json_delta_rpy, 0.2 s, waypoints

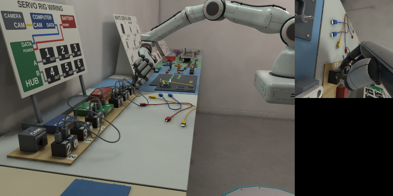R 758 -57 61, 50 52 -69, -72 70 0, 0, tips 30 57 175, 31 88 178, 8 53 98, -14 52 85, -30 52 79. Base. Camera 407 1161 344, 22 -94 -28, -97 -23 1

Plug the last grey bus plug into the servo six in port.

{"arm": {"position": {"x": -3.2, "y": -8.4, "z": -1.1}, "rotation": {"roll": 0.0, "pitch": 0.1, "yaw": 0.1}, "thumb": {"thumb_x": 4.0, "thumb_y": 16.3, "thumb_z": -6.4}, "index": {"index_x": -0.6, "index_y": -15.3, "index_z": -5.1}, "ring": {"ring_x": -0.1, "ring_y": -0.7, "ring_z": 0.6}, "little": {"little_x": 0.9, "little_y": 0.1, "little_z": 0.0}}, "base": {"forward": 0.1, "left": -0.1, "turn_left": 0.0}}
